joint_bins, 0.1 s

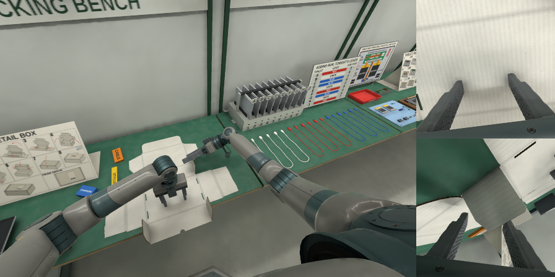R joints 32 22 -27 65 90 -70 139, 676 -109 62, 14 85 -50, -71 44 55, 62. L joints 47 15 -77 95 49 -93 75, 499 0 15, 0 0 -100, 1 -100 0, 79. Torso joints 826. Base. Camera 129 -28 773, 65 -24 -72, -34 -94 0

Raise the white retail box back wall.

127 129 128 131 128 128 129 124 128 128 128 128 128 128 128 159 128 128 128 128
